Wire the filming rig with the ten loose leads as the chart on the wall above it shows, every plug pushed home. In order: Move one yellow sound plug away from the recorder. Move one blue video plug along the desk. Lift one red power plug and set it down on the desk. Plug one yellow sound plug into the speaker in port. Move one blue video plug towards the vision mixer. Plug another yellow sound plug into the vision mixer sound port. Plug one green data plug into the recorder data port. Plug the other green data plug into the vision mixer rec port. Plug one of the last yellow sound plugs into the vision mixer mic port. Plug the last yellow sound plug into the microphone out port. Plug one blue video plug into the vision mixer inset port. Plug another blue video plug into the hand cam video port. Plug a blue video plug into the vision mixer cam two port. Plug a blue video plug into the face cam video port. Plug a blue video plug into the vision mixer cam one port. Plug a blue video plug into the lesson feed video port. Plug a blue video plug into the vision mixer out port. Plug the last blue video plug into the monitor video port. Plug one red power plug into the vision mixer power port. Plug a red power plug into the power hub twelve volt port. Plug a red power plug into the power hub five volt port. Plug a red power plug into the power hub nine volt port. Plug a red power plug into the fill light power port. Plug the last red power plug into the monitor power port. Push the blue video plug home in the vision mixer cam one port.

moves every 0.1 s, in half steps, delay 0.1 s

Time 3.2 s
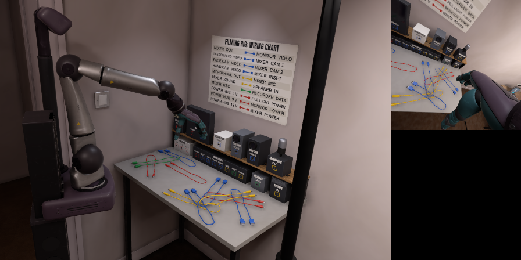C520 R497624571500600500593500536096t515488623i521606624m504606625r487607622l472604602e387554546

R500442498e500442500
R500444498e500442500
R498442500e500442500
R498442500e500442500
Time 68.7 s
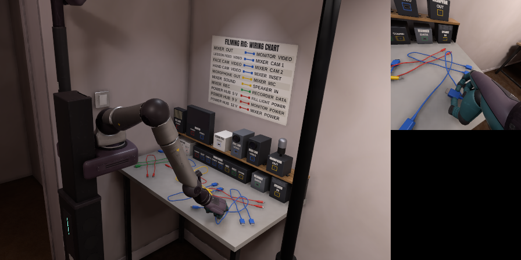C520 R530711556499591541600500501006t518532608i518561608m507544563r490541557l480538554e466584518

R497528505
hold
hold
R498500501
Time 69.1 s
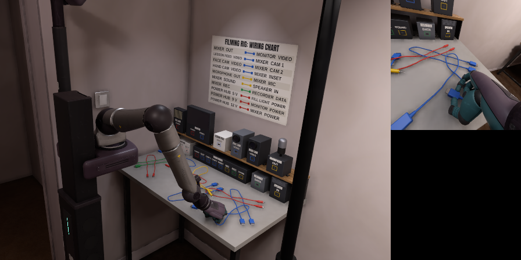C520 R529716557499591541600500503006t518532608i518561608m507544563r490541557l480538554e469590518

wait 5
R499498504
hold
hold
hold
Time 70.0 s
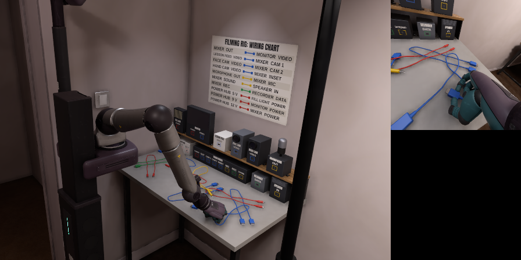C520 R529716557499591541600500503006t518532608i518561608m507544563r490541557l480538554e469590518

hold
Rt501516491i503484492l499500500
Rt500499500i500499500l500500501
Rt500498500i500502500l501500500
Rt500496500i500505500l501500500
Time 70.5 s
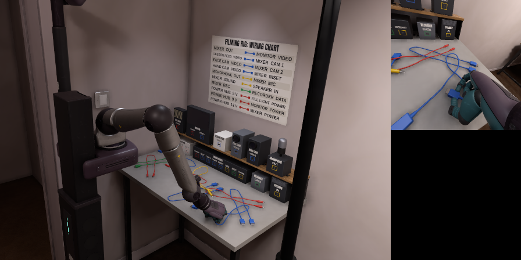C520 R529716557499591541600500503007t518530608i518561608m507544563r490541557l479538554e469590518

Rt500493500i500508499m500499503r500500502l500500501
Rt499494499i499507499m500500506r500498503l500500503
Rt499498499i499503500m500500506r500499505
Rt499501498m500500506
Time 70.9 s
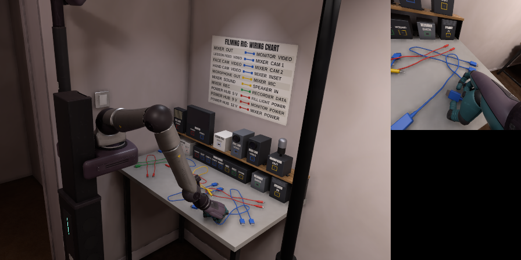C520 R529716557499591541600500503018t518524608i517569607m507544568r491540559l479538556e469590518

Ri500499500m500500505l500500501
Rr500500502l500500501
Rr500500502l500500501
hold
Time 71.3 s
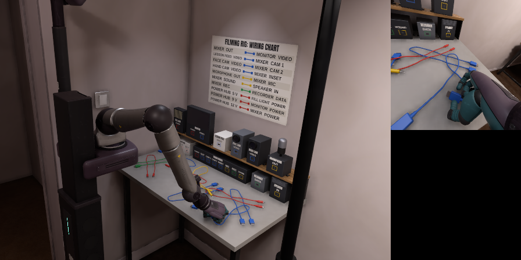C520 R529716557499591541600500503016t517525606i517569608m507544573r491539563l479538558e469590518

Rm500500501r500500502l500501501
hold
Rl500501501
Rr499501501
hold
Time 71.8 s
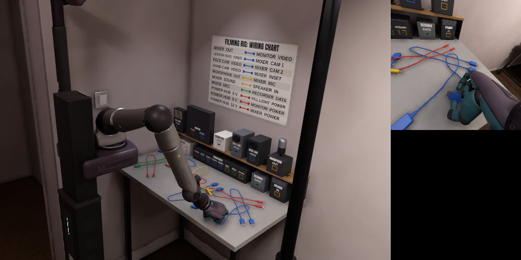C520 R529716557499591541600500503016t517525606i517569608m507544574r490540565l479539559e469590518

R498496501
R498492501
R501480504500504498500
R506466508501512494500
R511454515501522488500
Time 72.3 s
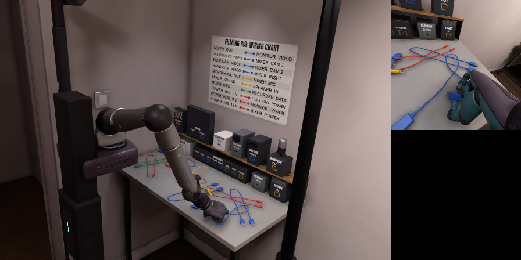C520 R529715557499591541600500502016t517525606i517569608m507544574r490540566l478539559e469589518

R518450519500536482500
R524450522497546477500
R528452521496552474500
R535454525492560473500
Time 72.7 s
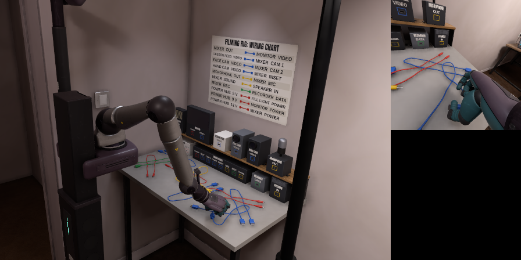C520 R532708560513590541599492487016t517525606i517569608m507544574r490540566l478539559e472582525

R540458530488570471500
R547462538486580470500
R550468542485586470500e574524624
R558476549483592476500e568548613
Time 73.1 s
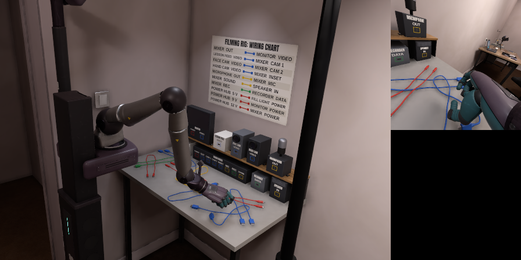C520 R540701564538588529586477455016t517525606i517569608m507544574r490540566l478539559e482578542

R565484554484598482500e564566612
R576492563490606491500e559576608
R584500571500610502500e553586609
R591510577516608510500e543594590
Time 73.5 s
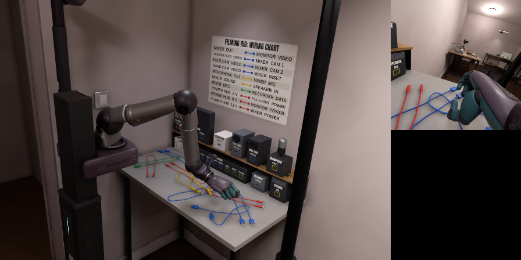C520 R552697570556583497551463423016t517525606i517569608m507544574r490540566l478539559e492586559

R595518576534604514500e536606576
R591526569547592511500
R585532559554582506500
R568532545551562502500
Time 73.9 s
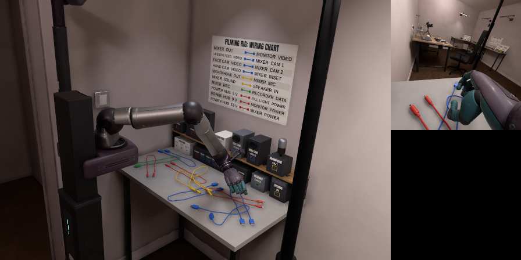C520 R567699581544587479503475403016t517525606i517569608m507544574r490540566l478539559e498601571

R550526532540546497500
R531516518526528496500
hold
hold
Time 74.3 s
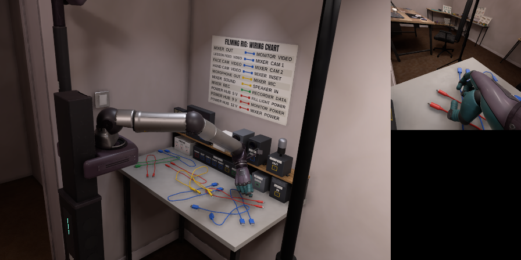C520 R576704587538591487474498403016t517525606i517569608m507544574r490540566l478539559e500613577

hold
hold
hold
R499506496t500501500i500499500
R500516492500502500500t501505499i501495499m500500498r500500499l501500499
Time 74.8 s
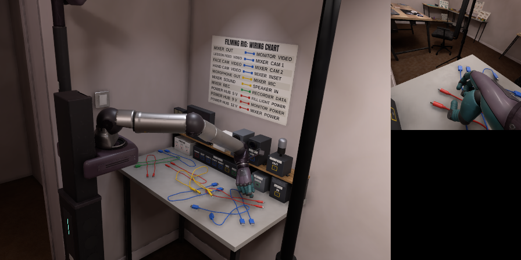C520 R577704588539591489472500404016t517525606i517569608m507544574r490540566l478539559e500614577

R502532484500504500500t500502499i500498499m499500500r501500500l501500500
R503544480500506500500t501506498i501495498m500500498r500500498l500500498
R503550480500506498500t500498501i500502501m500500501r500500501l500500501
R506548483500506498500
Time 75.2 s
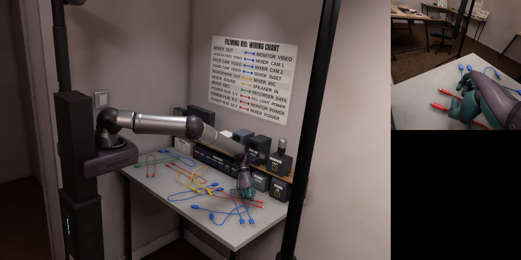C520 R577710586538592488470500405009t518530605i518564606m506544573r490540565l479539558e500617578

R511536486
R517524490500502500500
R521514490
R523506491
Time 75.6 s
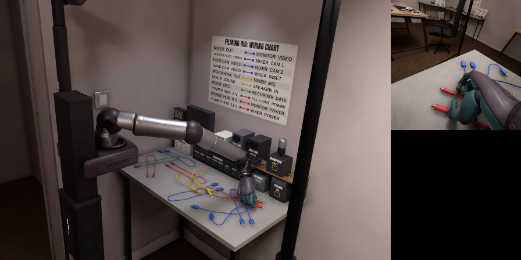C520 R579715583539591487468500405014t517526606i518567608m506544574r490540566l479539560e499624580

R520502492
R514500493
R507500496
hold
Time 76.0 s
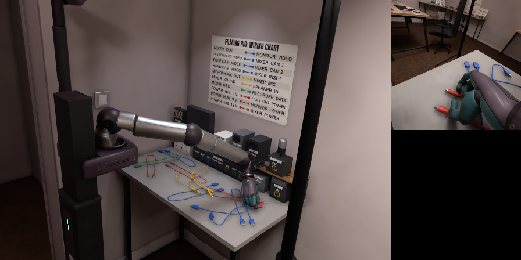C520 R582716582538591487468500405014t517526606i518567608m506544574r490540566l479539560e499628583

hold
hold
hold
Rt500505500i500495500
